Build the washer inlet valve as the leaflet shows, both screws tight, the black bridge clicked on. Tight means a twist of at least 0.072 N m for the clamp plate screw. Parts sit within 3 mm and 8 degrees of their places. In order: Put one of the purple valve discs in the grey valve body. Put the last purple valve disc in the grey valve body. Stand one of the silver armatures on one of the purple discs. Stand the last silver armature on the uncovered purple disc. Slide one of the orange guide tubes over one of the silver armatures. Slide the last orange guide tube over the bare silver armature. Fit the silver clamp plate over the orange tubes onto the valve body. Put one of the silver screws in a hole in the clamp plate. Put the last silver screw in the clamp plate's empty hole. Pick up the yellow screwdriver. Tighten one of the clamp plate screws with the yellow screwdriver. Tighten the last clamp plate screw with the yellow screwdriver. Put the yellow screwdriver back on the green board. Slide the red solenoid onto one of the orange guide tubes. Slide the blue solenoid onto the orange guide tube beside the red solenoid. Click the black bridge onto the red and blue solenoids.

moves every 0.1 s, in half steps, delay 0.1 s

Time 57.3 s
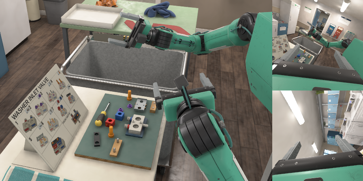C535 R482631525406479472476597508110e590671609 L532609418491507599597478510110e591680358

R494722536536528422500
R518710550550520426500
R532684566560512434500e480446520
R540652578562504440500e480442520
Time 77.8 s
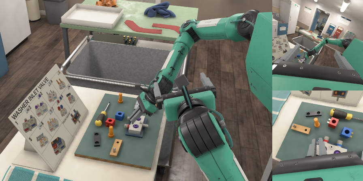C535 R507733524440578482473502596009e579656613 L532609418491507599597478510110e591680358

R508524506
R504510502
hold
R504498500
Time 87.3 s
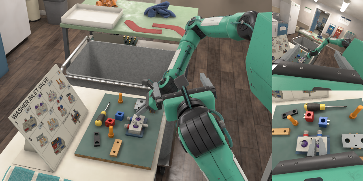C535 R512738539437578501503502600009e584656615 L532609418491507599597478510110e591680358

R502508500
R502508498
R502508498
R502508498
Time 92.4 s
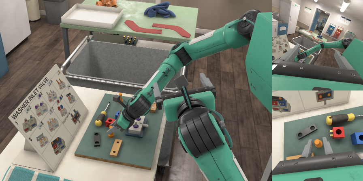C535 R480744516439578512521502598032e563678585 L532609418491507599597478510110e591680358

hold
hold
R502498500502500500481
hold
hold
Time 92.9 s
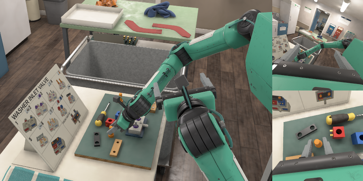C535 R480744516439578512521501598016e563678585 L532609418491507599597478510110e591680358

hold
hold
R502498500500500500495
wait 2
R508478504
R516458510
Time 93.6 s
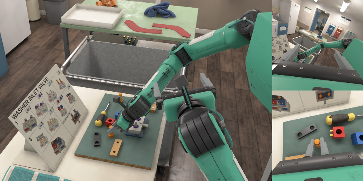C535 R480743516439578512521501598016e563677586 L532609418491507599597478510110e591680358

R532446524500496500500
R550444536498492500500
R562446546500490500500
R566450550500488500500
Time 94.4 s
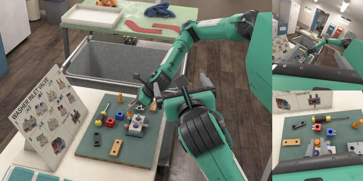C535 R503724533438578504508501600016e576658610 L532609418491507599597478510110e591680358

R548508534500492500500
R524526516500496500500
R508524506
hold
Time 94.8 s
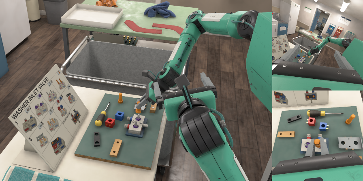C535 R511727540437578500503501600016e584650618 L532609418491507599597478510110e591680358

R504500498
hold
R504498500
hold
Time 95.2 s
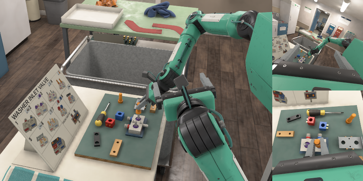C535 R511727540437578501503501600016e584650618 L532609418491507599597478510110e591680358

hold
hold
R502498498
R502498496
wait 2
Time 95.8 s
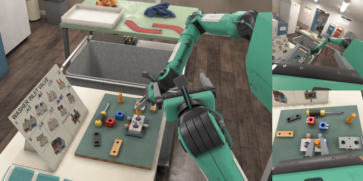C535 R511727540438578501503501600016e584650618 L532609418491507599597478510110e591680358

hold
R502500500
R504504498
R504508498
R504508498
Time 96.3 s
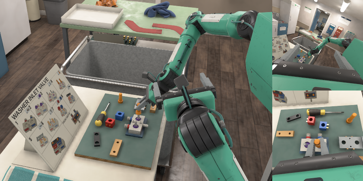C535 R511729540438578501503501600016e584651618 L532609418491507599597478510110e591680358

R504508498
R502510500
R502510500
R502508498
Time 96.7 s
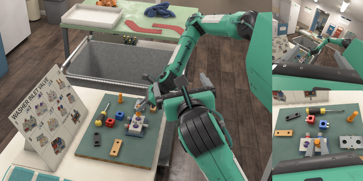C535 R511731540438578501503501600016e584652617 L532609418491507599597478510110e591680358

R502508498
R502508500
R502508500
R502510500
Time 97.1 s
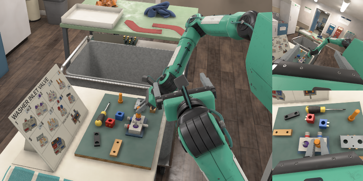C535 R511733540438578501503501600016e584653616 L532609418491507599597478510110e591680358

R502510498
R502508498
R502508498
R502510500
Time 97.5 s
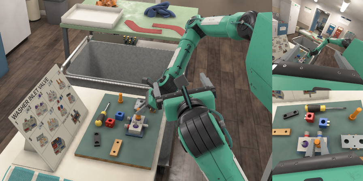C535 R511736539437578500503502600016e584655616 L532609418491507599597478510110e591680358

R504510500
R504514500
R502498500500500500500
hold
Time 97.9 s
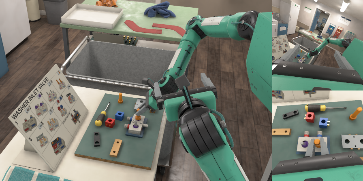C535 R512736539437578501503501600016e584655616 L532609418491507599597478510110e591680358

hold
R502498500
hold
hold
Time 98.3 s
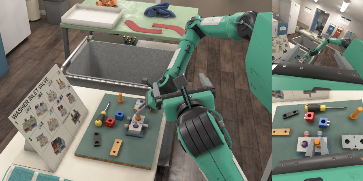C535 R511736539437578500503502600016e584655616 L532609418491507599597478510110e591680358

hold
R502494500
R502492500
hold
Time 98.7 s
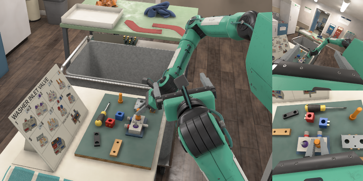C535 R511736540437578501503501600016e584655616 L532609418491507599597478510110e591680358

R504496498
hold
hold
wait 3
R502500500500500498500
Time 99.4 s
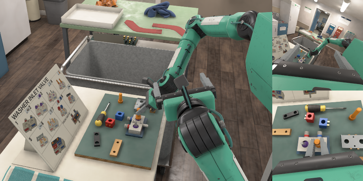C535 R511735539437578501503502600016e584655616 L532609418491507599597478510110e591680358

R502504500
R502506500
R504508500
R504508500
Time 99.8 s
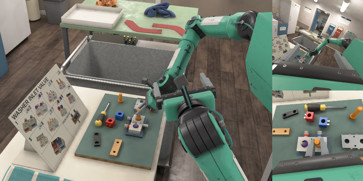C535 R511737540438578500503502600016e584655616 L532609418491507599597478510110e591680358

R502506500
R502504498
hold
hold
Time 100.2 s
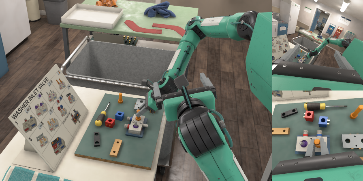C535 R511738539438578501503501600016e584656615 L532609418491507599597478510110e591680358

R502500500500500500516
hold
R502498500
hold
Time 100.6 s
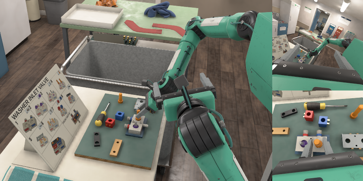C535 R511738540438578501503501600032e584656615 L532609418491507599597478510110e591680358

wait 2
R502494498
R502472498
R502446500
R500422504
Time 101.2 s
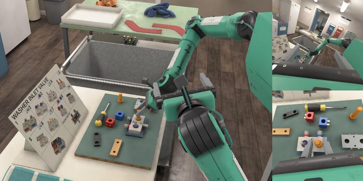C535 R511733540438578501503501600032e584653617 L531609418491507599597478510110e591680358

R494412512500502500500
R478436544500510500500
R458470576500518500500
R450496592500522500500
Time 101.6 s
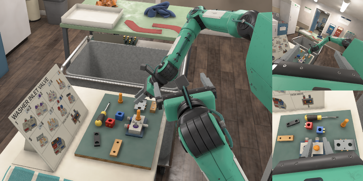C535 R506720549438578505510501600032e585643621 L532609418491507599597478510110e591680358

R450508594500524502500
R450516592500524502500
R452522592500522500500
R454528588500522500500
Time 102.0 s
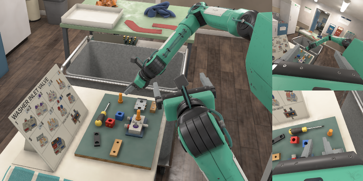C535 R494724569440578516527501596032e586640622 L532609418491507599597478510110e591680358

R458534580500520502500
R472540554500512502500
R488540526
R500526508502502500500
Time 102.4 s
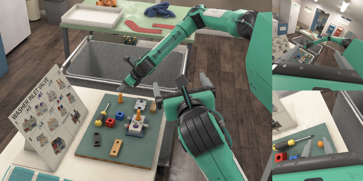C535 R487733582442578521536502593032e585644620 L531609418491507599597478510110e591680358

R502508502
R502500498
hold
hold
hold
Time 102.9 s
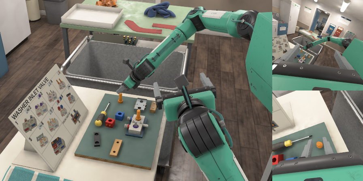C535 R487735582442578522537501593032e584645620 L532609418491507599597478510110e591680358

R504518498
R506538498
R506544498
R504538498
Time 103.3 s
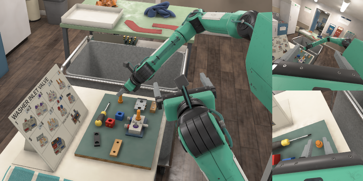C535 R487741582442578522537501593032e584649618 L532609418491507599597478510110e591680358

R502524498
R502508498
hold
hold
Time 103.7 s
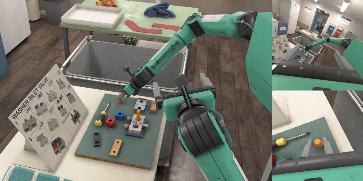C535 R487745582442578522537501593032e583651617 L532609418491507599597478510110e591680358

hold
R504498500500500500481
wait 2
R502496498
R502496498500500500495
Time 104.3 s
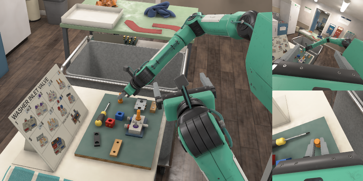C535 R488745582442578522537501593016e584651617 L532609418491507599597478510110e591680358

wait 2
R506474490
R510448478500498502500
R520436450500492500500
R528436424500486500500
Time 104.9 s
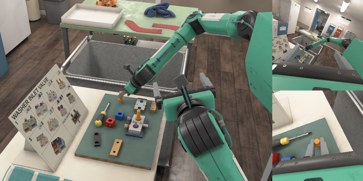C535 R489738579441578521536501593016e584647619 L531609418491507599597478510110e591680358

R532440408500484500500
R534446404500482500500
R536452402500482500500
R538456400500482500500
